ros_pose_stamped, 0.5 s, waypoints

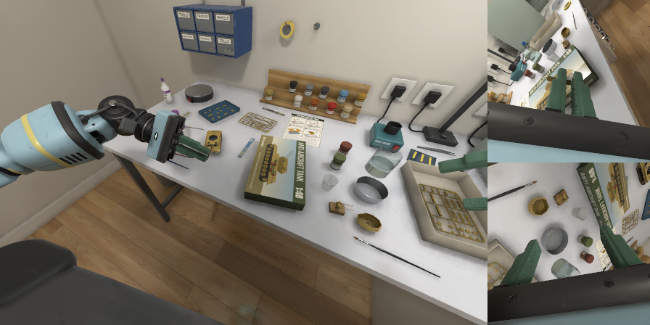R 490 -281 198, 22 57 -79, 23 76 61, 78. L 487 194 150, -3 -95 -31, -50 28 -82, 8. Base. Head 16 46. Camera 230 22 429, 66 19 -72, 27 -96 0
right_pose: {position: {x: 0.4895, y: -0.2808, z: 0.1980}, orientation: {x: 0.146, y: 0.934, z: 0.317, w: 0.070}}
right_gripper: {position: 0.0784}
left_pose: {position: {x: 0.4868, y: 0.1942, z: 0.1499}, orientation: {x: 0.203, y: -0.782, z: 0.566, w: 0.165}}
left_gripper: {position: 0.0083}
base: {forward: 0.0000, left: 0.0000, turn_left: 0.000}
head: {pan: 0.277, tilt: 0.809}

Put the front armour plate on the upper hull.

right_pose: {position: {x: 0.4894, y: -0.2808, z: 0.1981}, orientation: {x: 0.146, y: 0.935, z: 0.317, w: 0.070}}
left_pose: {position: {x: 0.5140, y: 0.1981, z: 0.1504}, orientation: {x: 0.358, y: -0.534, z: 0.741, w: 0.191}}
left_gripper: {position: 0.0079}
base: {forward: 0.0002, left: 0.0002, turn_left: 0.000}
